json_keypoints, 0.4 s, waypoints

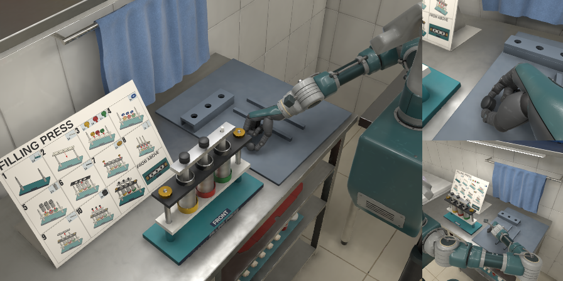R 478 -65 36, -6 55 -83, 98 17 4, 11, tips 15 27 124, 15 62 126, 7 44 71, -10 40 63, -22 39 57. Base. Camera -121 808 1036, 48 -55 -68, -76 -65 -1
{"arm": {"points": [485.2, -131.1, 135.7, 462.5, -67.2, 35.5, 493.3, -61.9, 36.8], "thumb": [15.2, 26.7, 123.9], "index": [15.2, 62.4, 125.8], "middle": [6.5, 43.5, 70.9], "ring": [-9.9, 40.1, 63.2], "little": [-21.7, 39.2, 56.5]}, "base": [0.0, 0.0, 0.000]}

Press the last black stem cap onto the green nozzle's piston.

{"arm": {"points": [491.7, -159.1, 114.9, 464.8, -79.0, 28.6, 491.6, -73.9, 29.2], "thumb": [15.2, 28.8, 124.1], "index": [15.4, 59.3, 125.7], "middle": [6.4, 43.4, 70.7], "ring": [-9.9, 40.6, 62.7], "little": [-21.5, 39.1, 56.4]}, "base": [-0.1, 0.0, 0.000]}
